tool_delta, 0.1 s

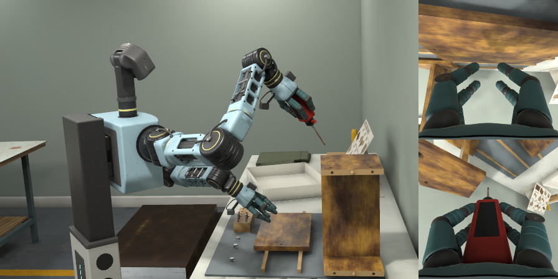R 269 282 1774, 63 73 27, -40 0 92, 35, tips 18 -27 129, 19 24 130, -19 25 130, -19 -25 130. L 170 664 1958, 78 63 -6, 7 0 100, 29, tips 19 23 131, 19 -23 131, -19 -22 131, -19 22 131. Base. Camera 770, -1 20 98, 100 6 0

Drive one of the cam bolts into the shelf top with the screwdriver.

R530550533501522499485t500530488i504455470m505456474r504545469 L505500503500500500501t500500500i500500500m500500500r500500500 B500500500
